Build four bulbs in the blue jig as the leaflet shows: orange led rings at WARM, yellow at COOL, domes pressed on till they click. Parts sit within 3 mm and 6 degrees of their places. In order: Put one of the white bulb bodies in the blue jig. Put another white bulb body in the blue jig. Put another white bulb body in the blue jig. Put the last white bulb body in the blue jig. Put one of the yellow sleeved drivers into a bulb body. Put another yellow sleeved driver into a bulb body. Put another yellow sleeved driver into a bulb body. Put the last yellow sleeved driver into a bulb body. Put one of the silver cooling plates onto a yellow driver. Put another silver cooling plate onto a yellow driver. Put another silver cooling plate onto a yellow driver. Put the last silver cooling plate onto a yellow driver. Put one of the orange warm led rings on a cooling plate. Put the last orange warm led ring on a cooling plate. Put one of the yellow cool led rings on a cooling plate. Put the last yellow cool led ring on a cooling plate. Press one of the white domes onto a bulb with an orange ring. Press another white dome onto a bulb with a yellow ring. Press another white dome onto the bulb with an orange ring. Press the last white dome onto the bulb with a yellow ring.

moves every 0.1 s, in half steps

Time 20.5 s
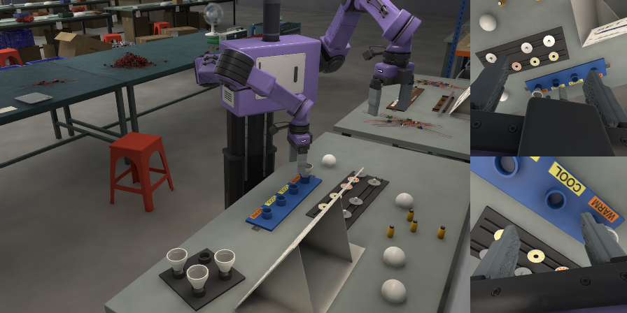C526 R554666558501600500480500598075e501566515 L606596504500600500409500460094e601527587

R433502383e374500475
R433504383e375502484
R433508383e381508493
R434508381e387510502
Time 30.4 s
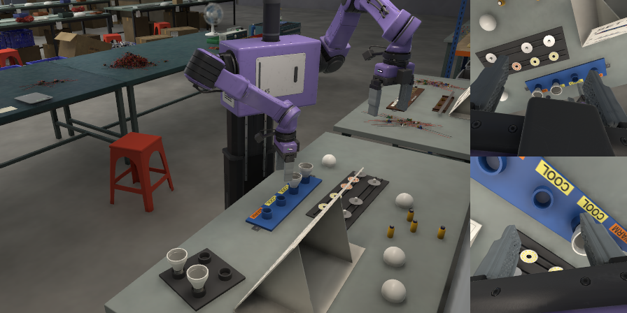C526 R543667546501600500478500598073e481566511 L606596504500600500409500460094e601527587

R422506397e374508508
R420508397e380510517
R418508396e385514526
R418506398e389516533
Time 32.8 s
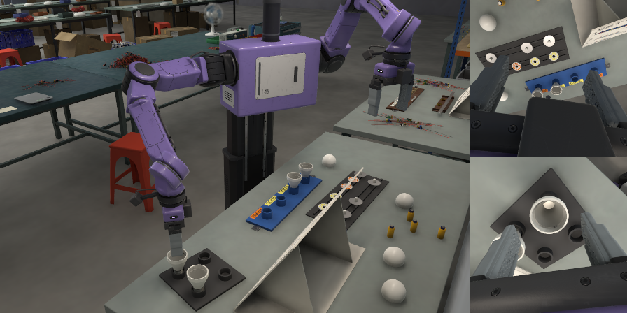C526 R462669456500600500480500598075e434578526 L606595504500600500409500460094e601527587

R502516500500500500497
R502536502500500500497
R500552502
R500556500
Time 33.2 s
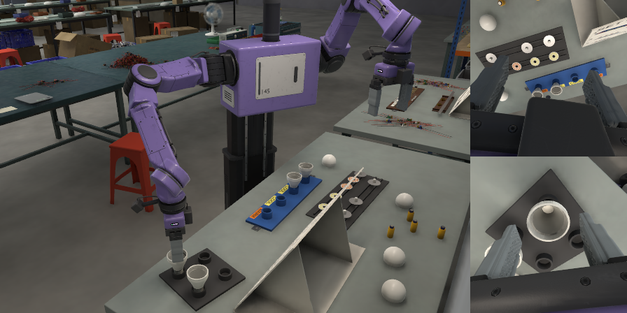C526 R462675456500600500480500598072e435579525 L606596504500600500409500460094e601527587

R500546500498500500500
R500534500
hold
hold
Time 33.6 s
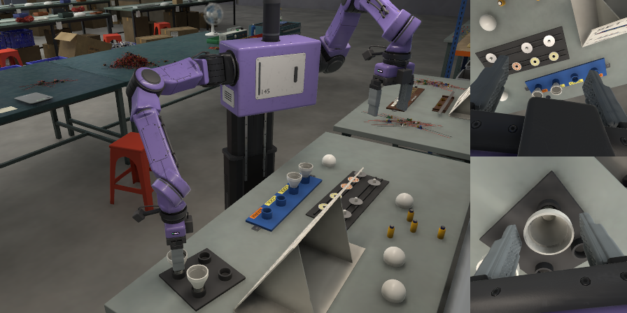C526 R462681456500600500480500598072e437582523 L606596504500600500409500460094e601527587

R500500500
R500500500500500500477
hold
hold
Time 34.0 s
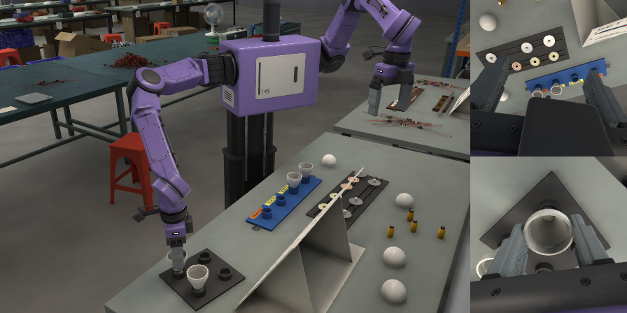C526 R462681456500600500480500598054e438582523 L606596504500600500409500459094e601527587

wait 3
R500484500
R502468502
R505450507
R513442517e473484521
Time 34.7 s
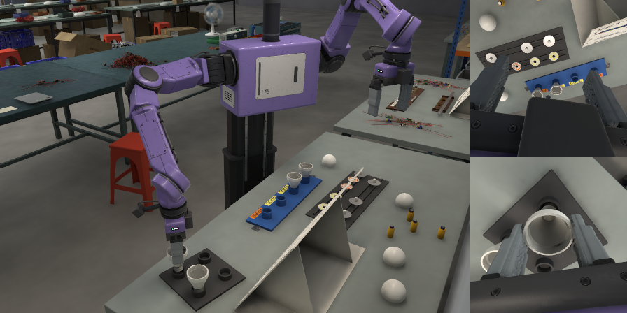C526 R462677456500600500480500598054e436580524 L606596504500600500409500460094e601527587

R531444539e466486530
R549452561e463490533
R566468580e465492534
R576480592e472498527
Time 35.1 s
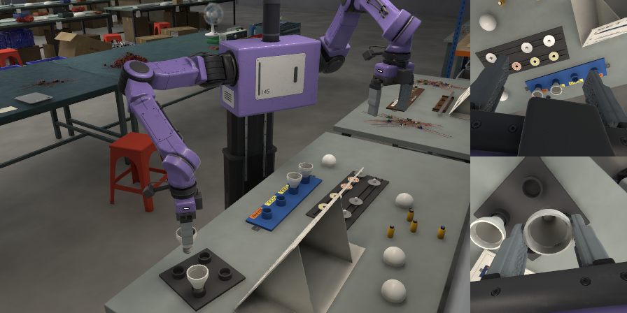C526 R468668463500600499480501598054e429578531 L606596504500600500409500460094e601528587

R582490600e480502520
R582498602502500500500
R582502600
R582506600
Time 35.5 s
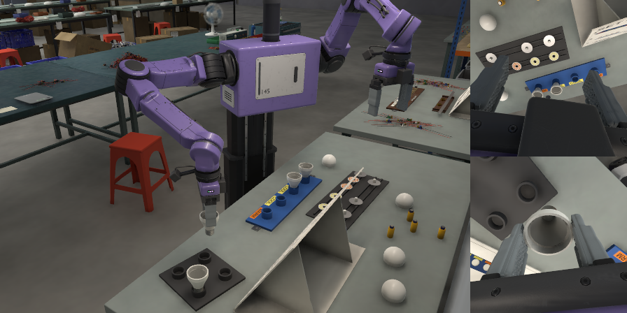C526 R484667483500600499480501598054e426578533 L606596504500600500409500459094e601528587

R585506598
R584508600
R587506599e535484468
R587506597e549484461
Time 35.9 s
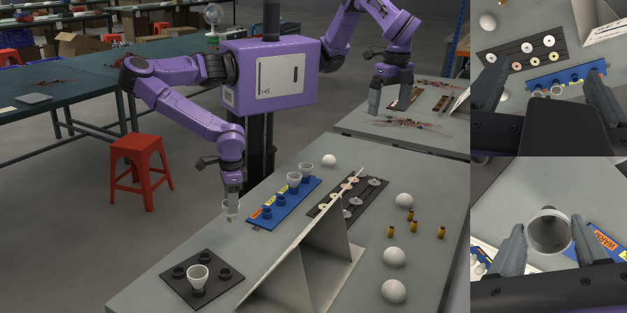C526 R498668498499600499480501598054e431575529 L606595504500600500409500459094e601527587

R587504595e564480454
R587502595e579476450
R590500593500498498500e587476450
R592500591e601480451
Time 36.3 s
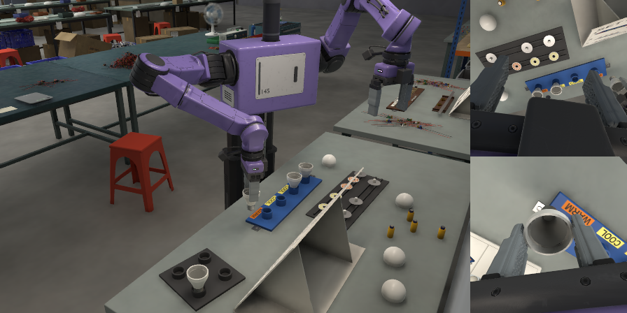C526 R516668517499600499480501598054e444570520 L606595504500600500409500460094e601527587

R592500593e611484455
R590500593502498498500e620488462
R584502592e620490471
R579502587e616498480
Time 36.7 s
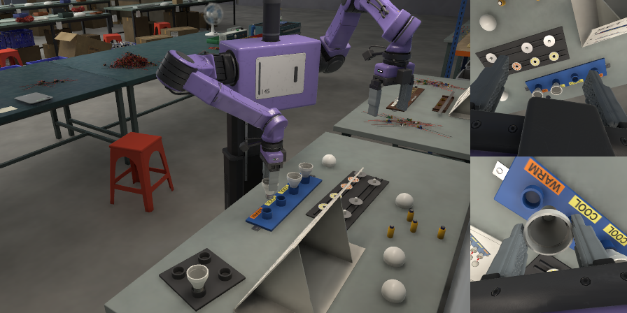C526 R532668534499600500479500598054e465568513 L606596504500600500409500460094e601527587

R562502569e596502490
R545502550e566504495
R524500525e535504499
Re514502501
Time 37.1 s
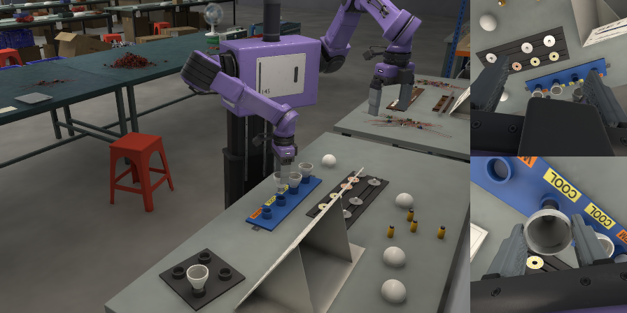C526 R541669544500600500479500598054e479568511 L606595504500600500409500459094e601527587

R502500502
hold
hold
hold
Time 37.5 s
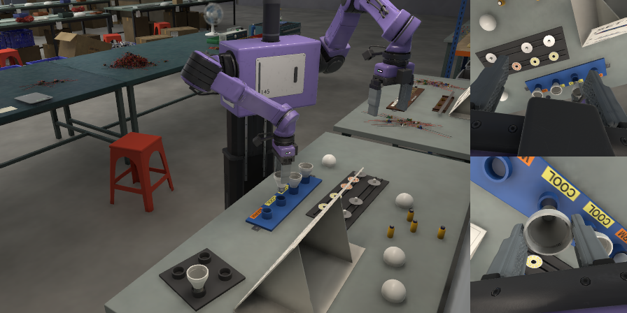C526 R541669544500600500479500598054e479568511 L606596504500600500409500460094e601528587

hold
R500514500
R500528500
R500538500
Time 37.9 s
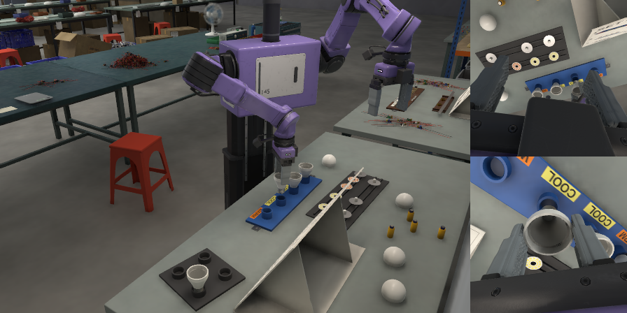C526 R541671544500600500479500598054e480569511 L606595504500600500409500459094e601528587

R500538498e513528496
R498534500e507526495
R500530500e505522495
R500526500e509520498
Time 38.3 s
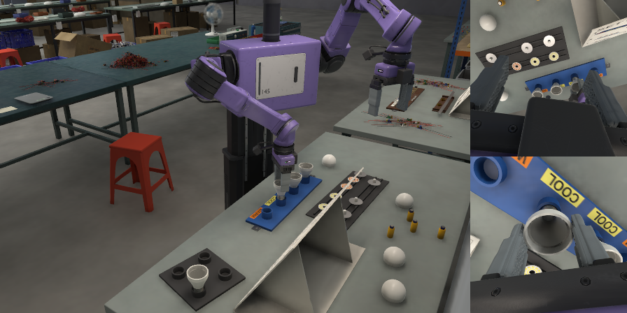C526 R541677544500600500479500598054e482573510 L606595504500600500409500459094e601527587

R500524500e510518500
Re504512501
R500506500
hold
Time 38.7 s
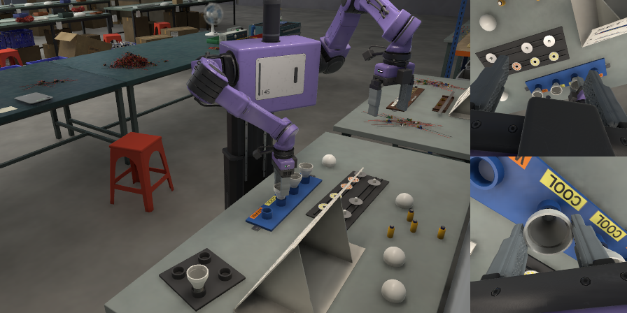C526 R541681544500600500479500598054e483576510 L606596504500600500409500460094e601528587

hold
hold
R500500500500500500515
hold
hold
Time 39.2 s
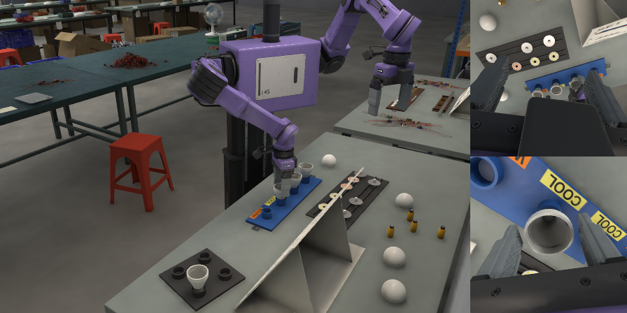C526 R541681544500600500479500598069e483576510 L606595504500600500409500460094e601528587

hold
R500490500
R500474500
R497456495
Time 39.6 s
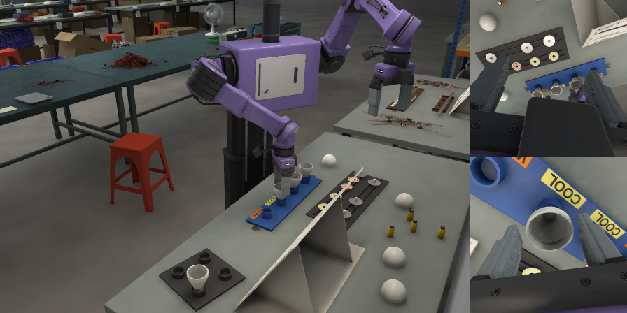C526 R541678544500600500479500598069e482574510 L606596504500600500409500460094e601528587

R492442490e472462507
R480440469e446462508
R464446444e420470513
R447462418e399482517
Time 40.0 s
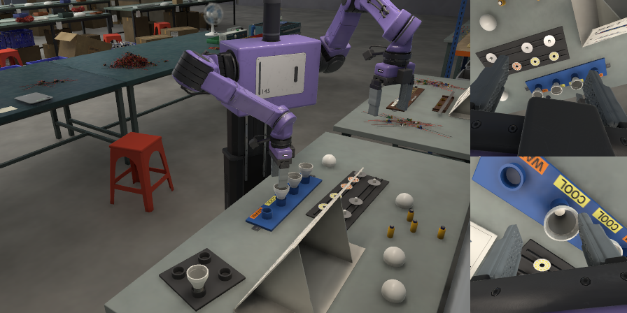C526 R537668537500600500479500598069e473568511 L606596504500600500409500459094e601527587

R438478400500502502500e394498520
R432492391500502502506e397508525
R430502388e409516527
R431506386e417518528
